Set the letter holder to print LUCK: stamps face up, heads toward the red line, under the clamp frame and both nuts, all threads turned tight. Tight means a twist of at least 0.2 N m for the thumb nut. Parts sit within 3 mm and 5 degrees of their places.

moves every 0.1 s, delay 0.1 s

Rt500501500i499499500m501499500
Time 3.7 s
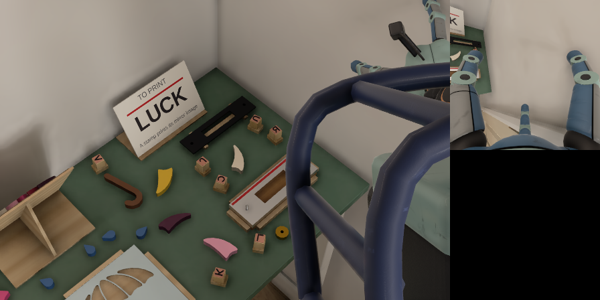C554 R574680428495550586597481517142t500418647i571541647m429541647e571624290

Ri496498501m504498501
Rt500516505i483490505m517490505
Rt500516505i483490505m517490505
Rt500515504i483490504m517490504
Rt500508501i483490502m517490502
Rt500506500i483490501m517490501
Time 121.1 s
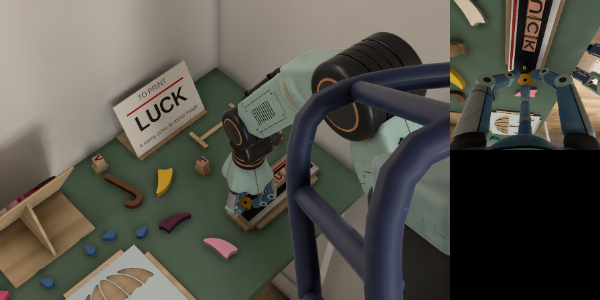C554 R513774418500600500539500408021t500483646i516510646m484510646e543640375

hold
hold
hold
R500501500
hold
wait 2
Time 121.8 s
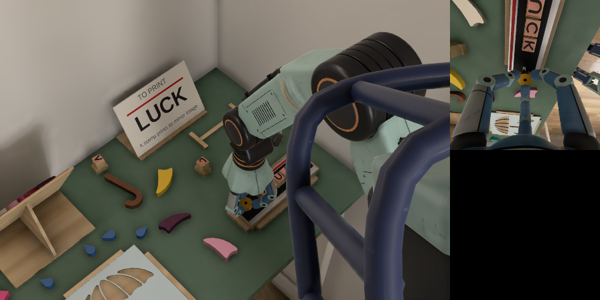C554 R513774418500600500538500408021t500483646i516510646m484510646e543640375

R500500501
R501502502
R501503503
R501504504
R501504503
R500505501
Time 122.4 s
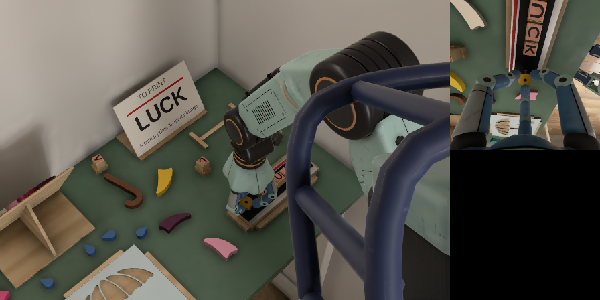C554 R514775419500600500538500408021t500483646i516510646m484510646e543641376

R500505500
R500505499
R500498500
hold
hold
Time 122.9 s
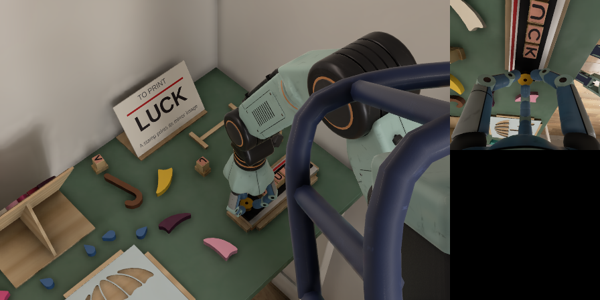C554 R514776419500600500538500408021t500483646i516510645m484510646e542642377

hold
hold
hold
R499497499
R499494498
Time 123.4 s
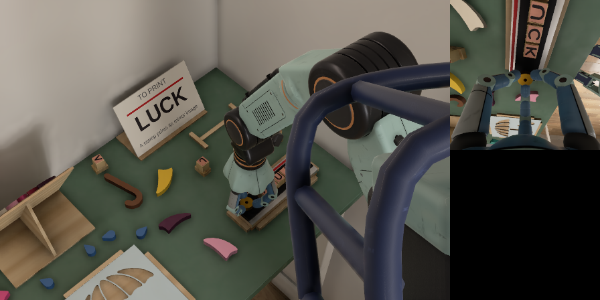C554 R514776419500600500538500408021t500483646i516510645m484510646e542642377

R498493496
R497495496
R498498497
hold
R500500500
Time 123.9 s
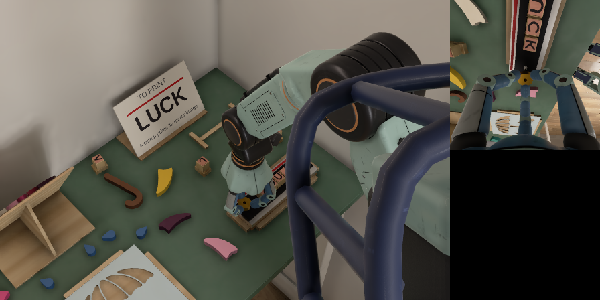C554 R513774418500600500538500408021t500483646i516510645m484510646e543640375

hold
Rt500511495i488494495m513494494
R501501501
R502503503
R503504504
R502504503
R501504501
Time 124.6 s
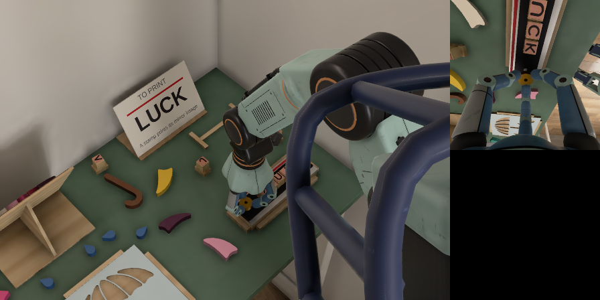C554 R513775419500600500538500408021t500484646i517511646m485511646e543641376

R500505500
R500505500i487493493m512492493
R500499500
Rt500509496i488494495m512492494
Ri487494494m513492493
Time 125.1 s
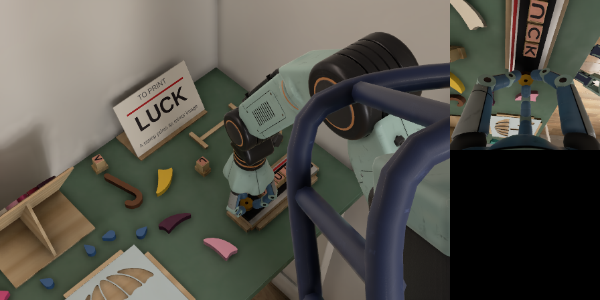C554 R514776419500600500538500408020t500484646i516511646m484511646e542642377

hold
R500500500
hold
R500499500
R498496497
R496494495
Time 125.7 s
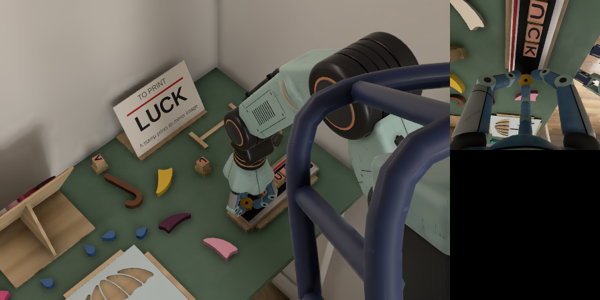C554 R514776419500600500538500408021t500484646i516511646m484511646e542642377

R497495496
hold
hold
hold
R501501502
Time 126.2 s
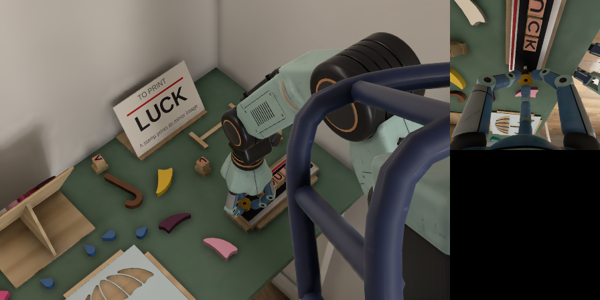C554 R513774418500600500538500408021t500484646i516511646m484511646e543640375

R502502503
R503503504
R503504504
R501505502
R500505501
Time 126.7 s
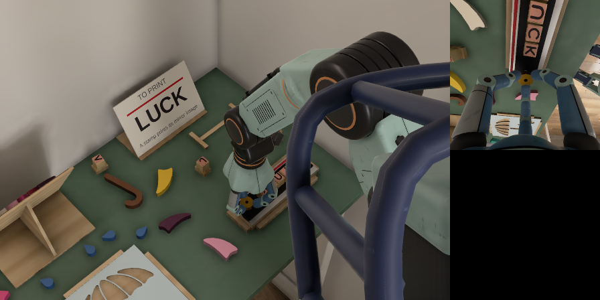C554 R514775419500600500538500408021t500484646i516511646m484511646e543641377

R500505500
R500506500
R500504500
hold
hold
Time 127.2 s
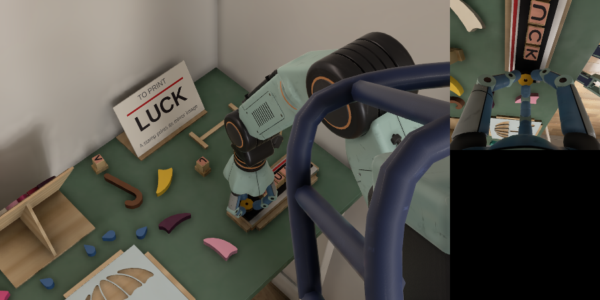C554 R514778420500600500538500408021t500483646i516511646m485511646e542643378

R500501499500513500500
R500501499500527500500
R500501499500540500500
R500501499499551500500
R501501499499556501500
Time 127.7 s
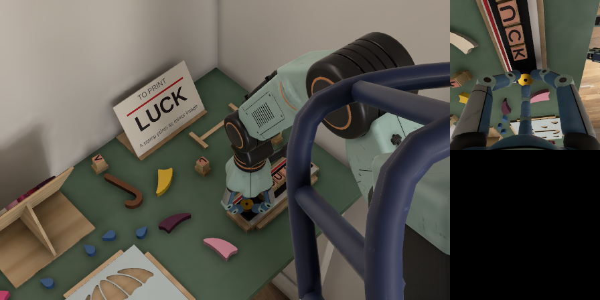C554 R514778419500600500494500400020t500483646i517510646m485511646e542643378

R501501499500557501500
R501501499500558500500
R500501499499557500500
R500501499499557500500i487495494m511493494
R500501499500556500500
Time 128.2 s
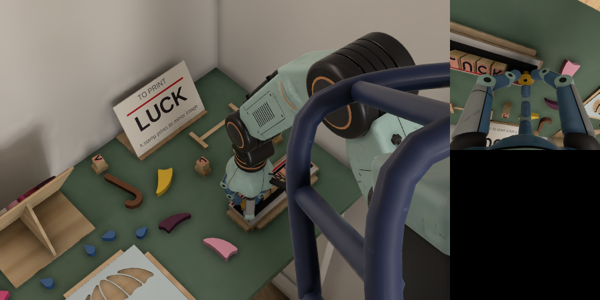C554 R514778419500600500410500456020t500483646i516510646m485511646e542643378

R500501498500557500500
R500501498500556501500
R500501499499556501500m513492494
R500501499499556501500
R499501499500556500500
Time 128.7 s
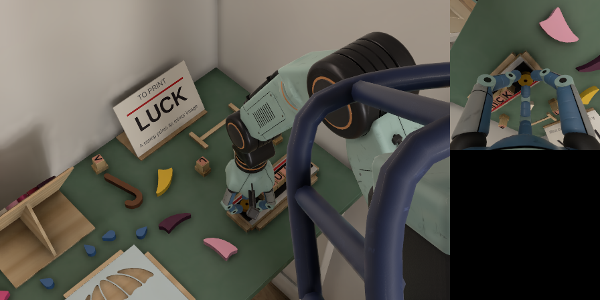C554 R514778419500600500423500564021t500484646i516511646m484511646e542643378

R499501499500557500500
R499501499499556501500
R499501499499556501500
R499501500500557500500
R499501500500556500500
